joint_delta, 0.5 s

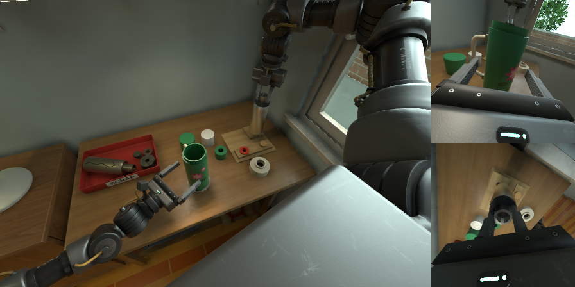R joints 124 54 -134 85 -76 20 -1, 518 -524 243, 0 -1 -100, -89 -45 0, 33. L joints 46 22 -96 102 17 0 -135, 434 -122 129, 25 -97 0, -97 -25 0, 102. Torso joints 746. Base. Camera 117 -42 658, 55 -35 -76, -54 -84 0

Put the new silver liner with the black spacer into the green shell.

R596558542821460474613492 L505409516414486486518460 T501 B500500500
